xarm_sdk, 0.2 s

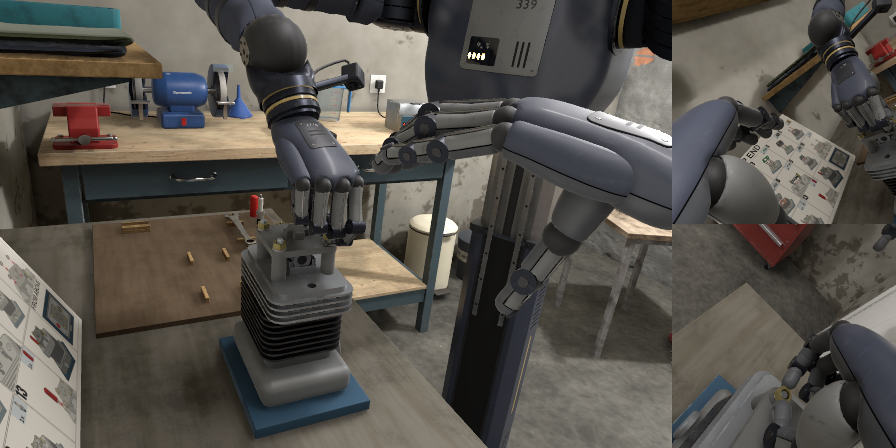R 494 -1 1058, 0 -1 -100, 23 97 -1, 3, tips 18 34 106, 18 60 108, 7 43 74, -10 40 66, -21 39 59. L 594 196 1166, 3 -65 -76, -4 76 -65, 96, tips 15 12 123, 21 -106 124, 4 -107 125, -13 -107 121, -28 -103 103. Base. Camera 895 335 1286, -72 -58 -36, -65 76 7
right.set_servo_cartesian([494.0, -0.6, 1058.3, -179.7, 0.1, 166.4])
right.set_gripper_position(25)
right.move_thumb(17.7, 34.0, 106.4)
right.move_index(18.0, 60.5, 107.8)
right.move_middle(6.6, 43.1, 73.9)
right.move_ring(-10.3, 40.4, 66.1)
right.move_little(-21.4, 39.1, 59.2)
left.set_servo_cartesian([593.8, 196.4, 1165.9, -139.7, 0.1, -177.3])
left.set_gripper_position(850)
left.move_thumb(15.3, 12.4, 122.9)
left.move_index(21.3, -105.8, 124.2)
left.move_middle(4.4, -106.6, 125.0)
left.move_ring(-12.6, -106.9, 121.5)
left.move_little(-27.9, -103.0, 103.0)
base.move(0.0, 0.0, 0.0)

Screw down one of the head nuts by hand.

right.set_servo_cartesian([494.2, -0.5, 1058.2, -179.7, 0.0, 165.9])
right.set_gripper_position(6)
right.move_thumb(17.6, 35.5, 106.4)
right.move_index(18.0, 58.8, 107.6)
right.move_middle(6.6, 43.2, 73.3)
right.move_ring(-10.3, 40.2, 66.4)
right.move_little(-21.1, 39.0, 59.5)
left.set_servo_cartesian([594.1, 196.0, 1165.8, -139.8, 0.1, -177.3])
left.move_thumb(15.8, 11.6, 123.5)
left.move_index(21.3, -106.0, 124.3)
left.move_middle(3.9, -106.0, 125.4)
left.move_little(-28.1, -104.7, 102.5)
base.move(-0.2, 0.0, 0.0)
